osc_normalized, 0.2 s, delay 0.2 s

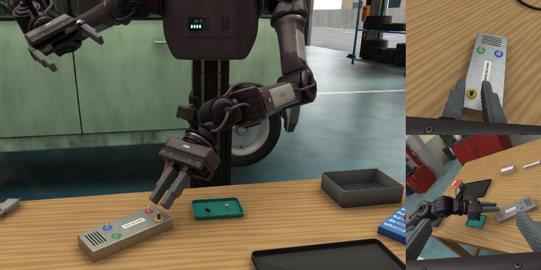R 453 -291 309, 62 72 -32, 59 -69 -42, 110. L 654 -83 59, 61 -50 -62, -63 -77 0, 20. Camera 1266 15 386, -95 -3 -31, -3 100 0

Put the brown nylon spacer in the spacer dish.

[0.000, 0.000, 0.000, 0.000, 0.000, 0.000, -1.00, 0.008, -0.005, -0.027, 0.000, 0.000, 0.000, 0.64]
